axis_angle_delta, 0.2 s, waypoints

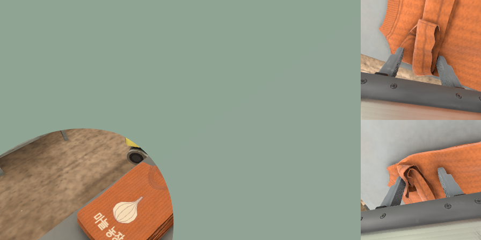R 545 42 33, 16 18 -97, -55 -80 -23, 64. L 379 153 33, 13 18 -97, -55 -80 -22, 64. Base. Camera 311 -1092 750, -14 82 -56, 99 12 -8

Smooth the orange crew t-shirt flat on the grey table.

right position: 1.7 2.7 0.0; rotation: 0.81 -0.58 0.00 5.8
left position: 1.7 2.7 0.5; rotation: 0.83 -0.56 0.00 4.5
base: 0.0 0.0 0.0
